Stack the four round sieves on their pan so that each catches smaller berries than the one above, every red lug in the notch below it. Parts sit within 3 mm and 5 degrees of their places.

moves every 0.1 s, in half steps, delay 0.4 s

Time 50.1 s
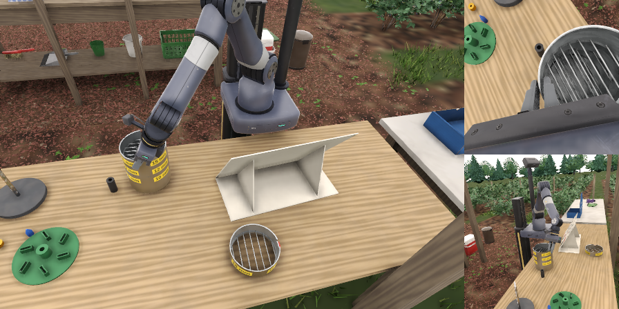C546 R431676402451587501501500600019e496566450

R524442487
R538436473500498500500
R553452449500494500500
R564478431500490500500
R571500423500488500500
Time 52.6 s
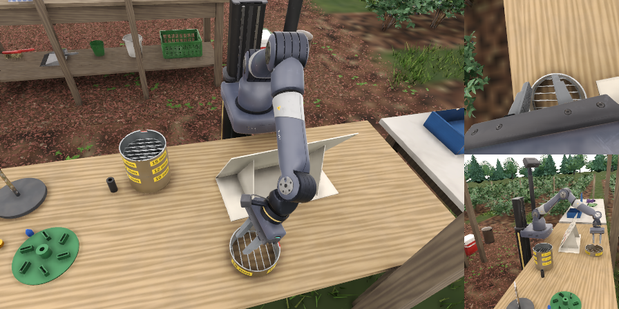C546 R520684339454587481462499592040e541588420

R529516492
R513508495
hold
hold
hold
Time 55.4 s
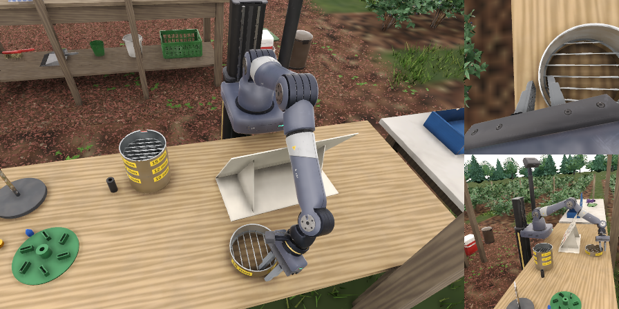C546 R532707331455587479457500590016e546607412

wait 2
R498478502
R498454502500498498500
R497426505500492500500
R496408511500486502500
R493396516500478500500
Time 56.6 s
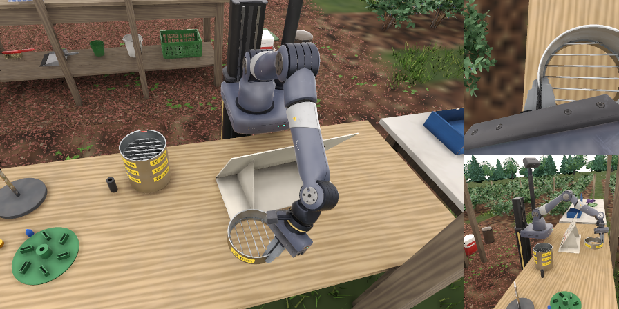C546 R531684333459587472445501583004e544590419

R438432546502464502500
R434444549502466502500
R434456549500468502500
R434468549500472502500
R438476550502474502500
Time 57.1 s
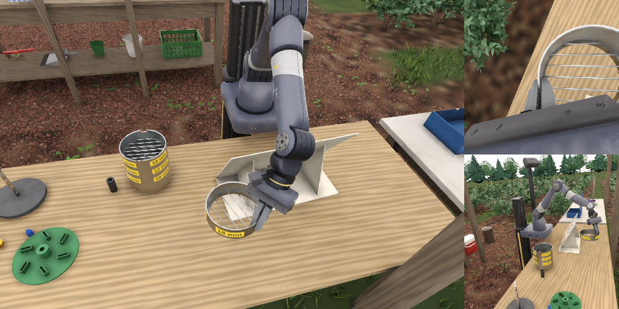C546 R518659344473587458417501556004e532564441

R444482549502476502500
R448488547501478504500
R450492548501478504500
R452494548500478502500
R452496550502478502500
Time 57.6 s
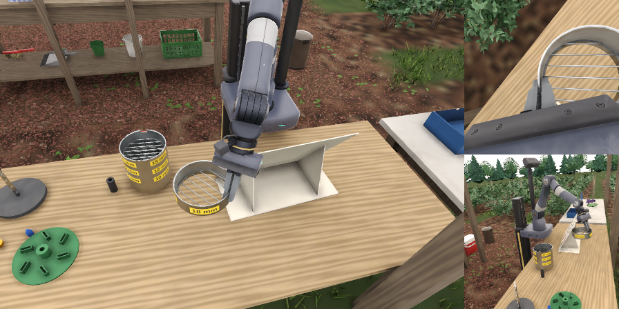C546 R501651357485587453405501532004e523554456

R453500552502478502500
R453500554500480502500
R454502556500480502500
R454504560500478502500
R452506566500476502500
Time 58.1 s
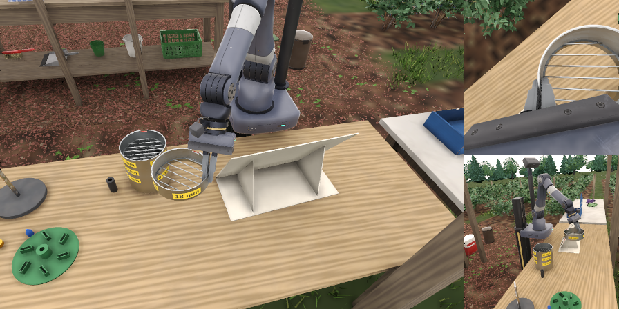C546 R488650370494587451401500512004e517551464

R451508572500474502500
R448510579500472502500
R447512583500472502500
R445512588500470502500
R446514590500470502500
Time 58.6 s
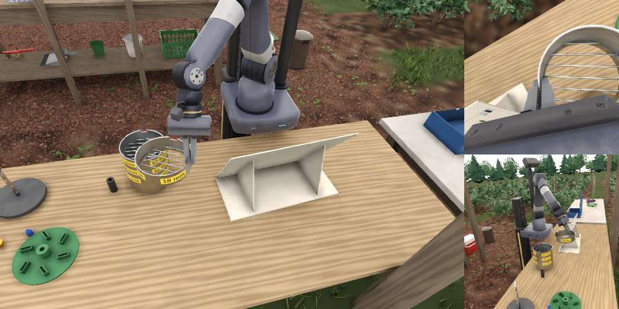C546 R476651386503587450400500493004e513550470

R446516590500472502500
R449516585500476502500
R455516576500482502500
R463516562500488502500
R474514546
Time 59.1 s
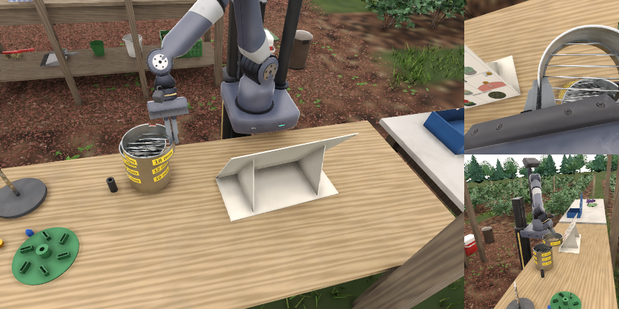C546 R461655409517586452406500466004e504550476

R483512530
R492506514
R499500504
R500498500500498502500
hold
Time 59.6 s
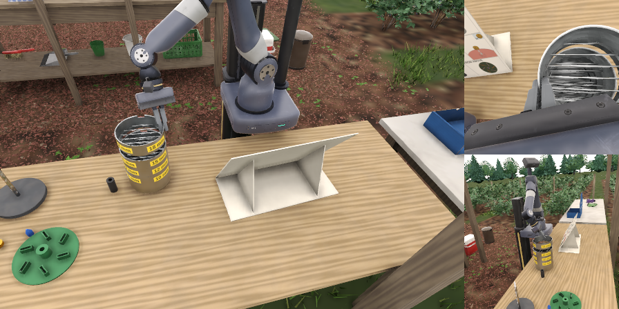C546 R451660427523586455411500455004e495553481

hold
hold
hold
R502498500
R504498499
hold
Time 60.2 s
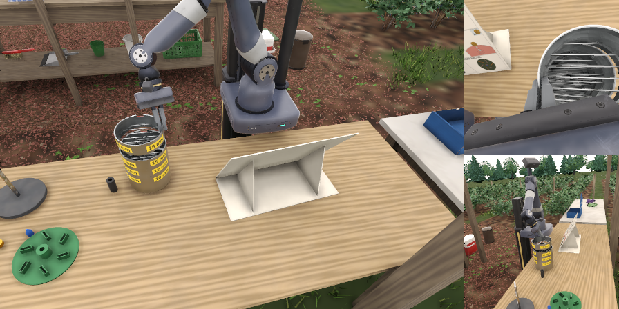C546 R450660427523587455411500454004e494553481

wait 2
R502504498
R501512496498502502500
R501516496
R502514498
R502512500
R502512502
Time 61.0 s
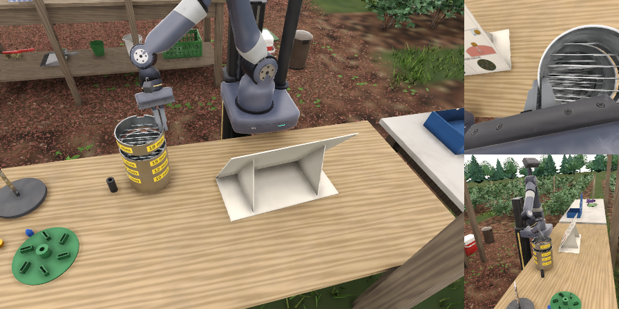C546 R451661427522587455411500455004e494553480

R500510500
R500508500
R500504500
hold
hold
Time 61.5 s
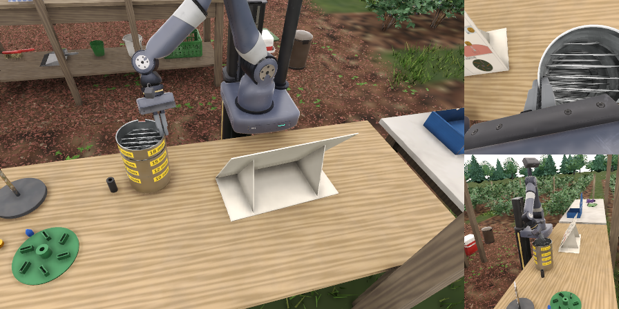C546 R451666426522587455411499455004e492555479

R500502500500500500516
hold
hold
hold
R500490502500500500520
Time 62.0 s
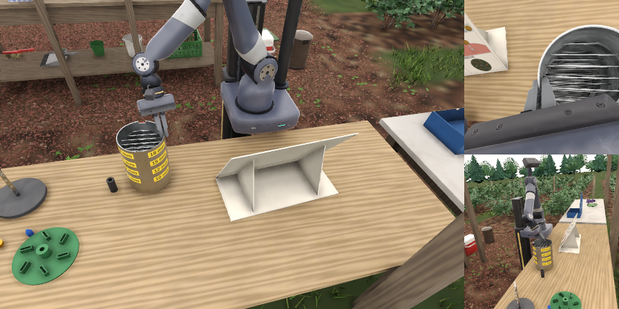C546 R451666426522587455411499455004e491555479

R499474506
R498456511
R496440513
R493432518500500500540
R490428522500500500540
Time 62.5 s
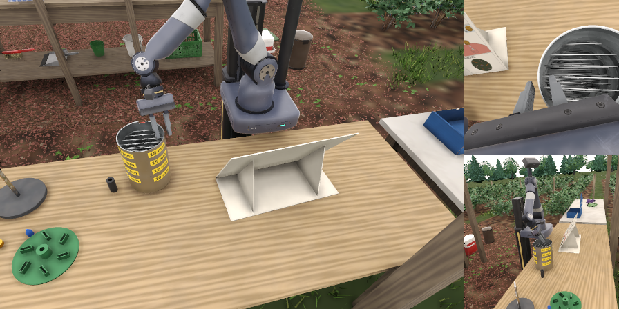C546 R451665426522587455411499455033e492555479

R490432522500500500540
R492442520500500500540
R493456516500500500540
R494466511500500500534
R498480509
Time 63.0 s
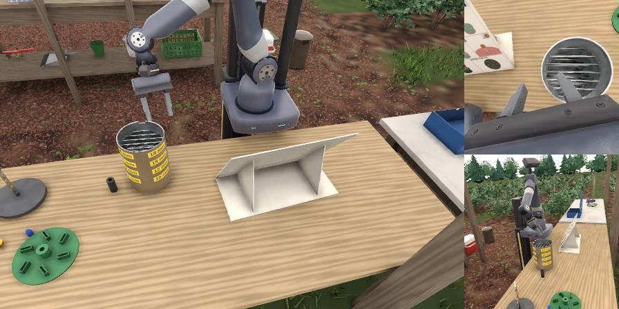C546 R448648431522587455411499455062e500550485

hold
hold
hold
hold
hold
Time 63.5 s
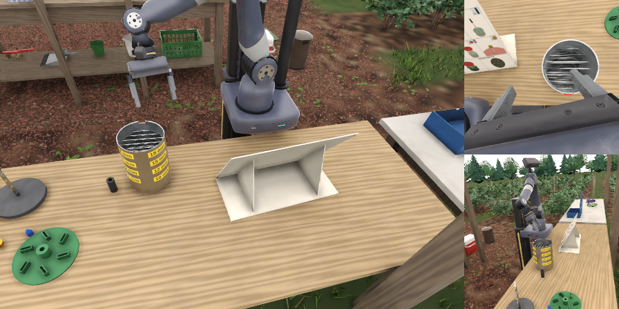C546 R447639435522587455410499455110e504548488

hold
hold
hold
hold
hold
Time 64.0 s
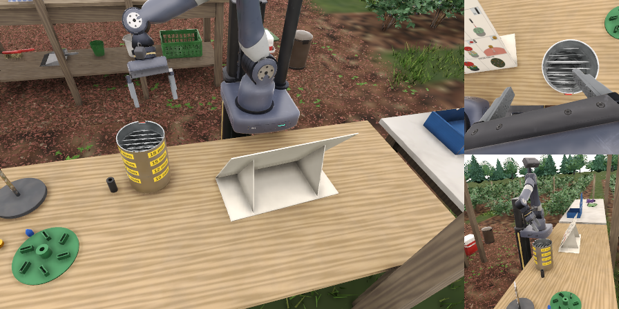C546 R447639435522587455411499455110e504548488

hold
hold
hold
hold
hold
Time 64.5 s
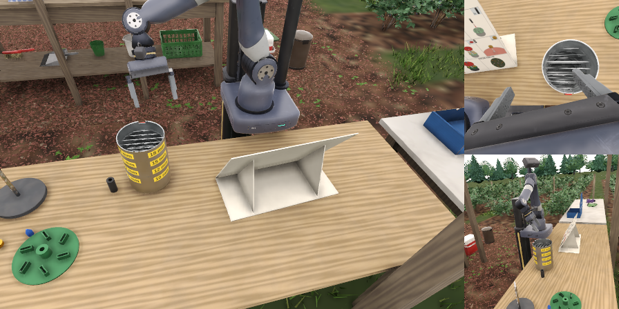C546 R447639435522587455411499455110e504548488

done
